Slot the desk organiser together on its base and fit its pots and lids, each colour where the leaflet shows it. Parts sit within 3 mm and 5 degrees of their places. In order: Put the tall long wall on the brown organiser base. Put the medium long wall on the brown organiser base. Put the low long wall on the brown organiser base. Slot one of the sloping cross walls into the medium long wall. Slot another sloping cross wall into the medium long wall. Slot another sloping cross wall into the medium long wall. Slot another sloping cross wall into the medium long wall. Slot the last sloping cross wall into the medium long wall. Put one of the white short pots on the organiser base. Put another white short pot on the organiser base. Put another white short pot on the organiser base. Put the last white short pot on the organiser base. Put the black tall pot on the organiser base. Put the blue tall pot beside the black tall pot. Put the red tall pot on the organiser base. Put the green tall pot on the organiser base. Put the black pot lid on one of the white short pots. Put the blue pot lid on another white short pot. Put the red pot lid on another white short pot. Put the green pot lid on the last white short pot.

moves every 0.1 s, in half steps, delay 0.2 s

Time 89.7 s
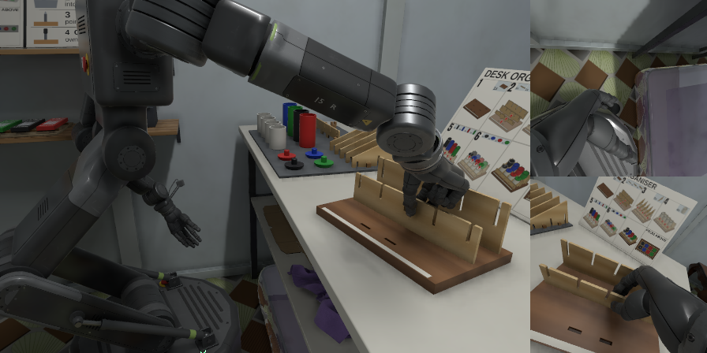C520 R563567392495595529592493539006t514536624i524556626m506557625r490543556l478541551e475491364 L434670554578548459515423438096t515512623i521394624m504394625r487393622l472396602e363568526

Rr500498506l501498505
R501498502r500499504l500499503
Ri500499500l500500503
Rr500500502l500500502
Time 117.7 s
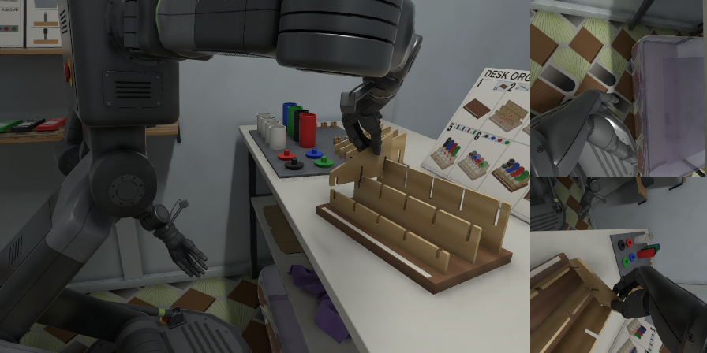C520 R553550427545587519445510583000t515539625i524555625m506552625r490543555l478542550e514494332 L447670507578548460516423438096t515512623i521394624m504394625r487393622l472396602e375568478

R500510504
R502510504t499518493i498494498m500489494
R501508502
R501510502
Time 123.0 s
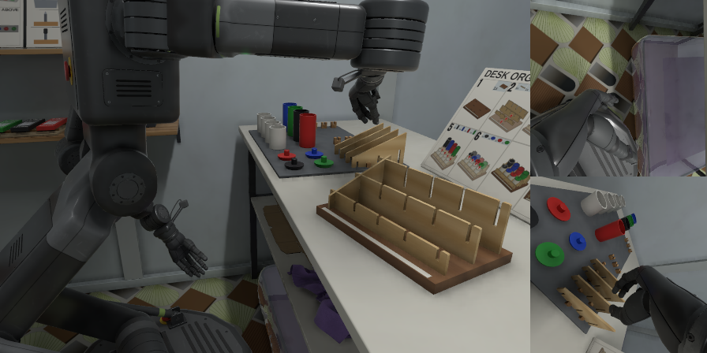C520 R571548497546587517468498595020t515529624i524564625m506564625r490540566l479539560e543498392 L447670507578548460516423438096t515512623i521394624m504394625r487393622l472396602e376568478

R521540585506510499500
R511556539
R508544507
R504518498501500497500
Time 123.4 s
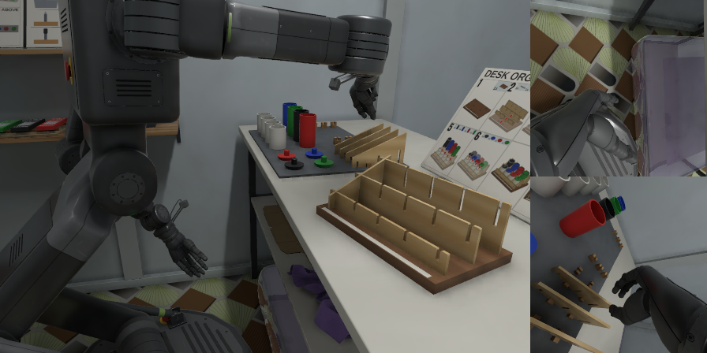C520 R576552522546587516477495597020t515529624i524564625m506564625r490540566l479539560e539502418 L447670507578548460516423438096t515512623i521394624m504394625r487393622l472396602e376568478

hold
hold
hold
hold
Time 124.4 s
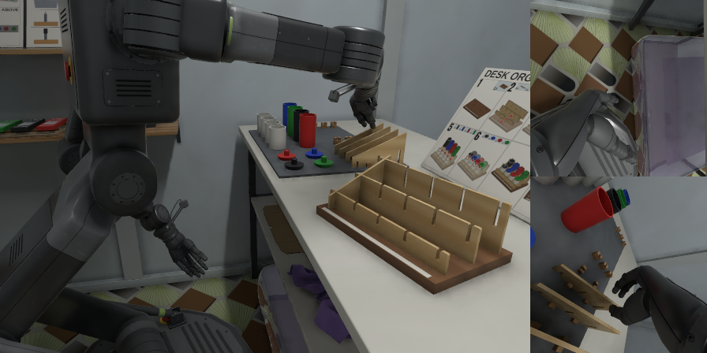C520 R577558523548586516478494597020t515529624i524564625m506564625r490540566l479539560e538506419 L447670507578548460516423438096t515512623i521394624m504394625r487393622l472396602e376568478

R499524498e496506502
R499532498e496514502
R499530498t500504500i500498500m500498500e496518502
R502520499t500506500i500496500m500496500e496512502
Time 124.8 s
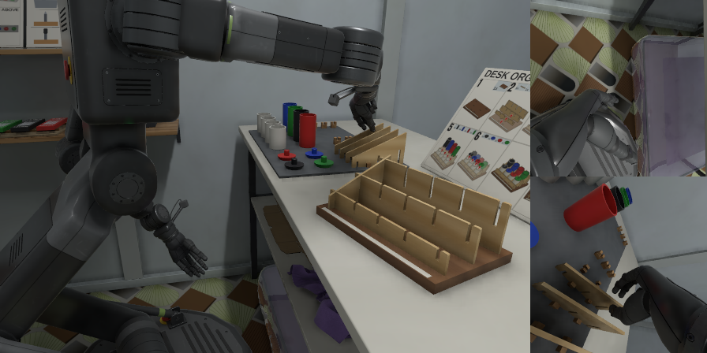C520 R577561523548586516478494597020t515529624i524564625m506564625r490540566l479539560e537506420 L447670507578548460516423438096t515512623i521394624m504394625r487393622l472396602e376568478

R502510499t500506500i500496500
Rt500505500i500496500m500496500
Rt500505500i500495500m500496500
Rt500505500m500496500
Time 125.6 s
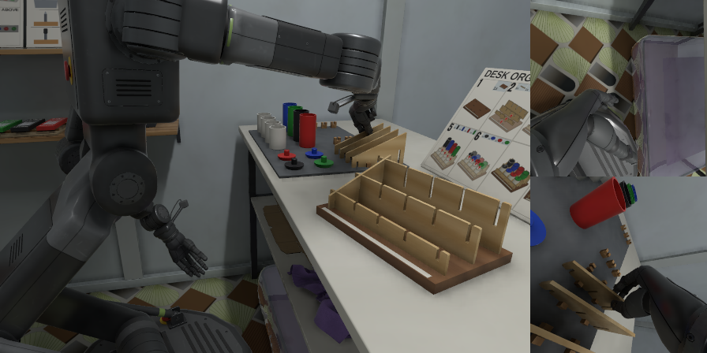C520 R577565523548586516478494597003t515539625i524556626m506556625r490540566l479539560e537509420 L447670507578548460516423438096t515512623i521394624m504394625r487393622l472396602e376568478

Rt502516494i498494497m500495497r500500497l500500497
Rt502518493i498492496m499492496l501500497
R498496501r500500497l501500497
R498484501i498491497r500500497l501501497
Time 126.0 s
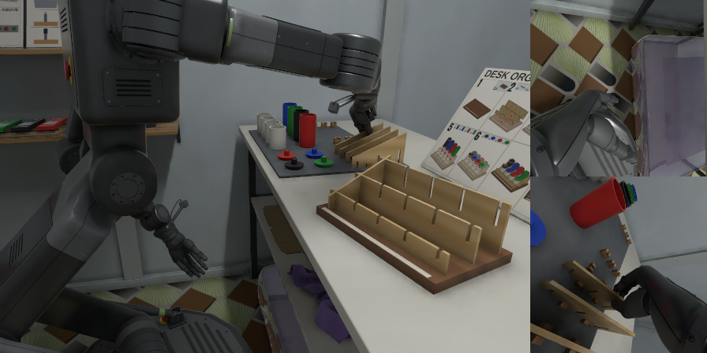C520 R578565523548586516478494597000t515541624i524556625m506557625r490540564l479539558e537509420 L447670507578548460516423438096t515512623i521394624m504394625r487393622l472396602e376568478

R500470500t502516494r500500497
R501460497r500500497l500500498
R499464498r500500497l500500498
R498474501503500501500
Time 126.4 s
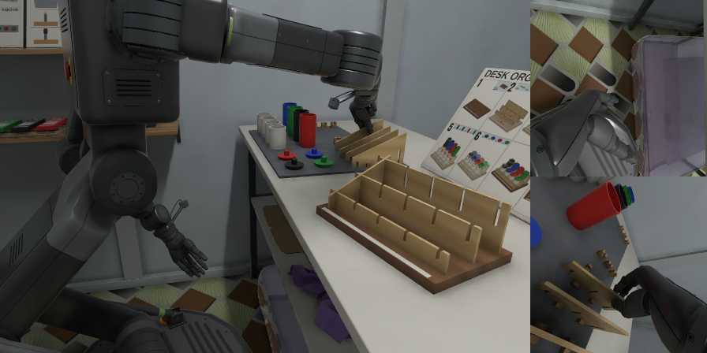C520 R578561523548586516478494597000t515541624i523556625m506556625r491540561l479540555e537507420 L447670507578548460516423438096t515512623i521394624m504394625r487393622l472396602e376568478

Rr499501498l500501498
hold
R499500498
Rr500501499l500501499
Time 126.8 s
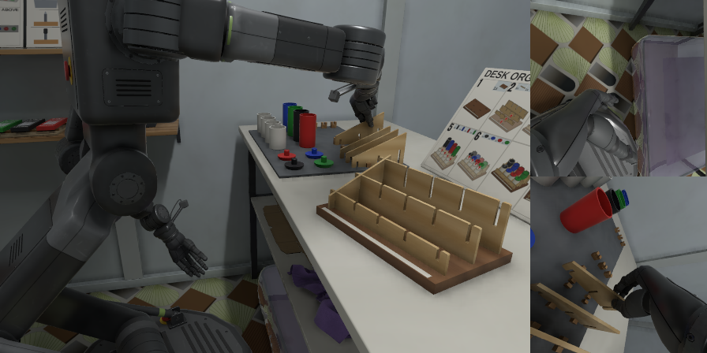C520 R577557523547586517478493597000t515541624i523556625m506556625r490541558l479540552e538505419 L447670507578548460516423438096t515512623i521394624m504394625r487393622l472396602e376568478

R499482498
R500452500
R498426481500498500500r500501499e513458475
R493420444498496501500e522452436
R488432405498494501500e524462397
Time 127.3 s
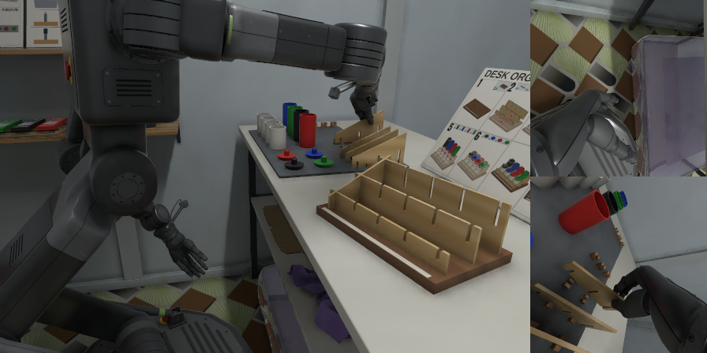C520 R577554523547586517478493597000t515541624i523556625m506556625r490541557l478541551e538504418 L447670507578548460516423438096t515512623i521394624m504394625r487393622l472396602e376568478

R482458377501492502500e518478369
R480476362501490502500
R478484359499490503500
R479484360499490503500
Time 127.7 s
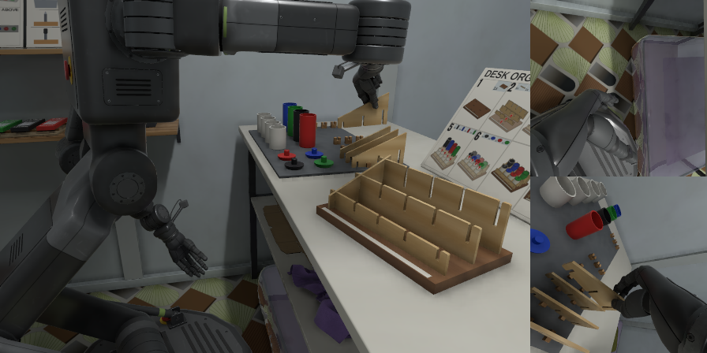C520 R575540506547586519474493596000t515541624i523556625m506556625r490542556l478541551e543496400 L447670507578548460516423438096t515512623i521394624m504394625r487393622l472396602e376568479

R478484363499490503500
R479484360497490503500
R480486362497490503500
R480486362499490503500e441490382
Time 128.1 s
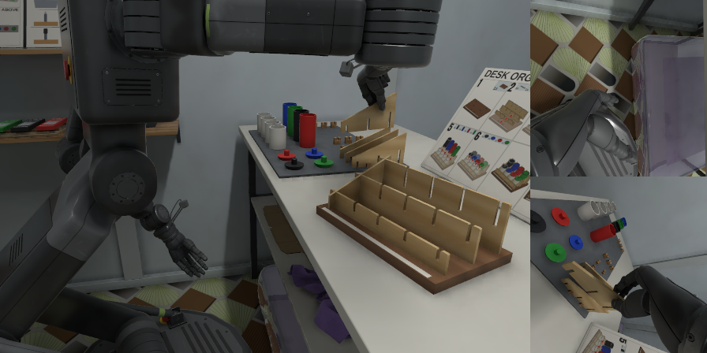C520 R571537478545587522467493594000t515541624i523556625m506556625r490542556l478541551e539495371 L447670507578548460516423438096t515512623i521394624m504394625r487393622l472396602e376568479

R478484363499488503500e430490387
R480484362499488503500e422490395
R481482364498490501500
R480490362496490502500
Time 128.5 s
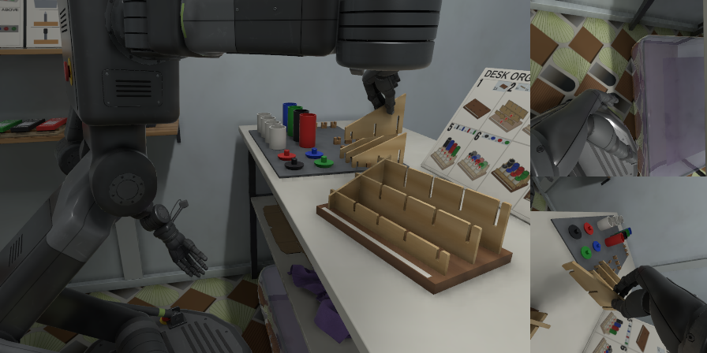C520 R566534449542587525461493592000t515541624i523556625m506556625r490542556l478541551e527494346 L447670507578548460516423438096t515512623i521394624m504394625r487393622l472396602e376568478

R480492367497490503500
R484512391499492503500
R493542440
R499550478
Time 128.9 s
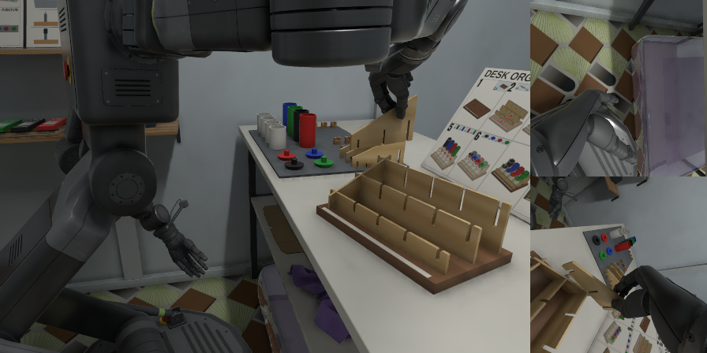C520 R562531421540588527454493589000t515541624i523556625m506556625r490542556l478541551e510492328 L447670507578548460516423438096t515512623i521394624m504394625r487393622l472396602e376568478

R503530497498498501500
hold
hold
hold
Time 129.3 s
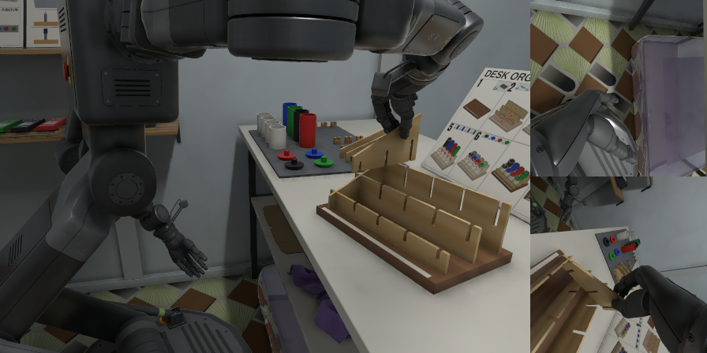C520 R561539413539588528452493588000t515541624i523556625m506556625r490542556l478541551e504491324 L447670507578548460516423438096t515512623i521394624m504394625r487393622l472396602e376568479

hold
hold
R501500506
R501498508
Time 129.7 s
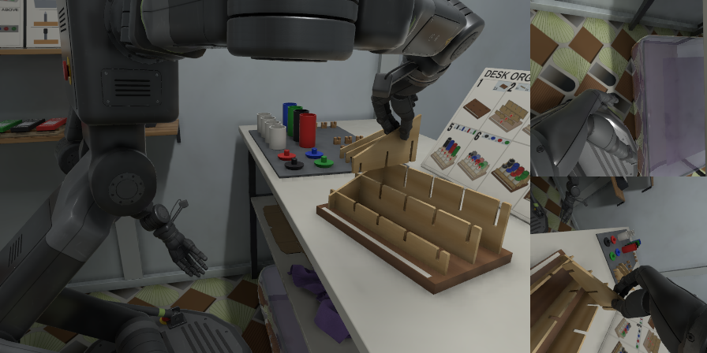C520 R561539413539588528452493588000t515541624i523556625m506556625r490542556l478541551e504491324 L447670507578548460516423438096t515512623i521394624m504394625r487393622l472396602e376568479

R501498506t501515494r500501499
hold
hold
R502512504
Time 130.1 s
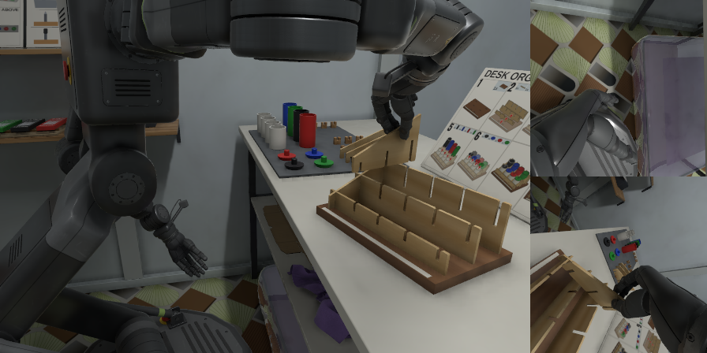C520 R561539413539588528452493588000t515541624i523556625m506556625r490543556l478541551e505491325 L447670507578548460516423438096t515512623i521394624m504394625r487393622l472396602e376568479

R502524504
R502536504
R502540504
R499542503
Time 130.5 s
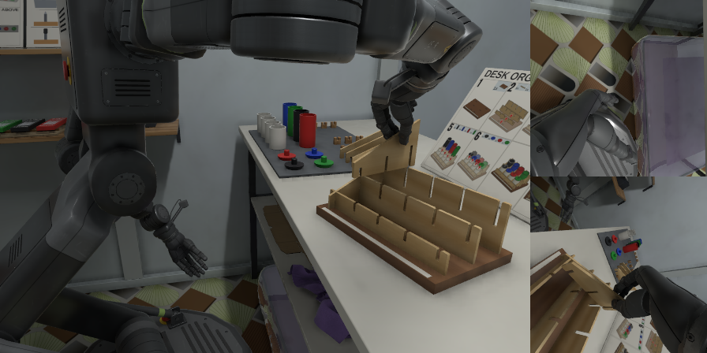C520 R561542413539588528452493588000t515541624i523556625m506556625r490543556l478541551e505491325 L447670507578548460516423438096t515512623i521394624m504394625r487393622l472396602e376568479

R498536501
R498522501500502500500
hold
hold
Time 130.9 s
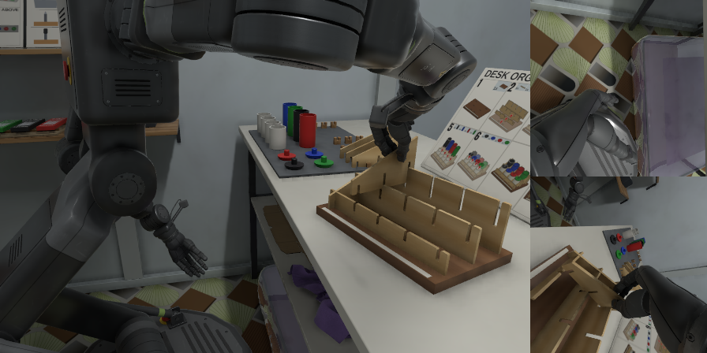C520 R561550413539588528452493588000t515541624i523556625m506556625r490543556l478541551e506492325 L447670507578548460516423438096t515512623i521394624m504394625r487393622l472396602e376568479

hold
R501500502
R501506502501502502500
R499510503503502501500
R499510503
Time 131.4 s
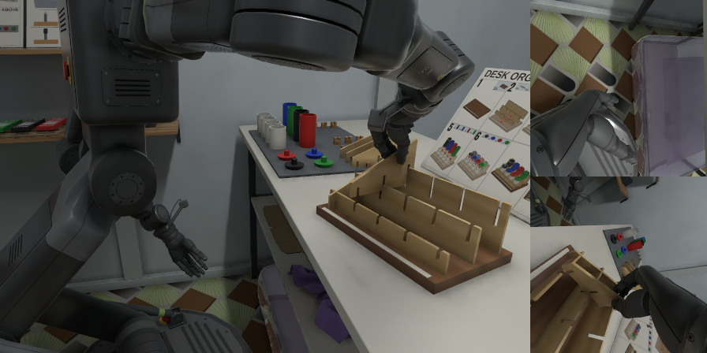C520 R561551413539588528453493588000t515541624i523556625m506556625r490543556l478541551e506492325 L447670507578548460516423438096t515512623i521394624m504394625r487393622l472396602e376568479

R501508502
R501508502
R502510504
R502510504
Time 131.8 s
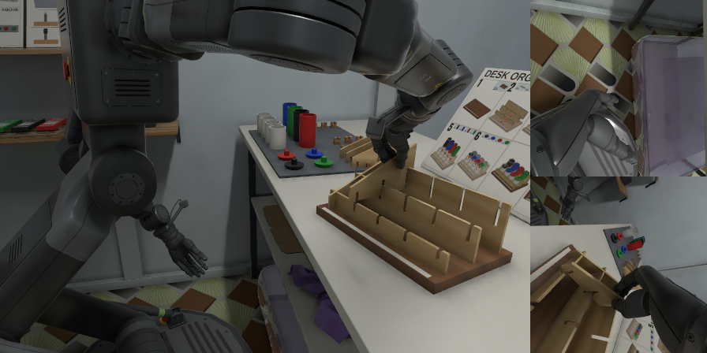C520 R561553413539588529454492588000t514541624i523555625m506556625r490543556l478541551e506492325 L447670507578548460516423438096t515512623i521394624m504394625r487393622l472396602e376568479

R501510502
R501510502
R501510502
R501510502
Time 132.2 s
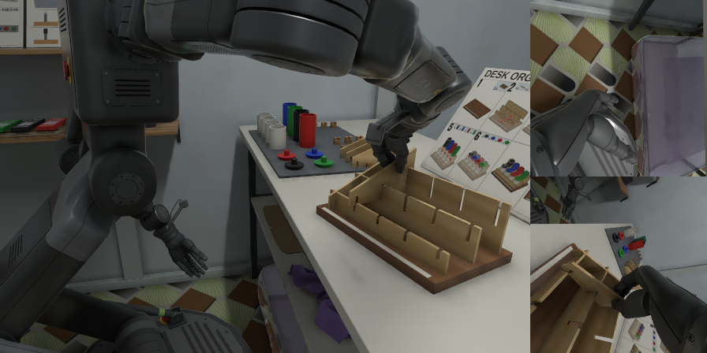C520 R561555413539588529454492588000t514541624i523555625m506556625r490543556l478541551e506493326 L447670507578548460516423438096t515512623i521394624m504394625r487393622l472396602e376568479

R501510502
R502510504
R500510504
R499510503
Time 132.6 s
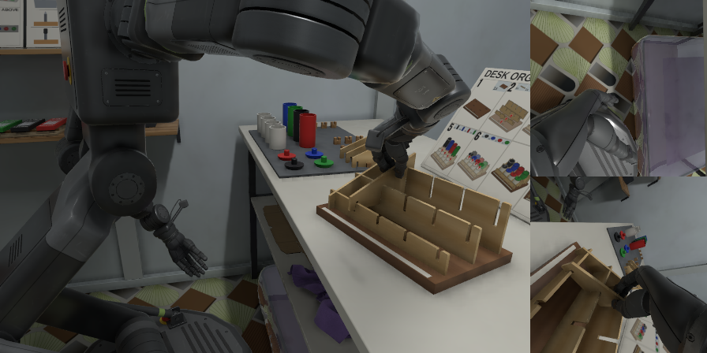C520 R561558413539588529454492588000t514541624i523555625m506556625r490543556l478541551e507493326 L447670507578548460516423438096t515512623i521394624m504394625r487393622l472396602e376568479

R499510503
R501510502
R501510502
R501510502
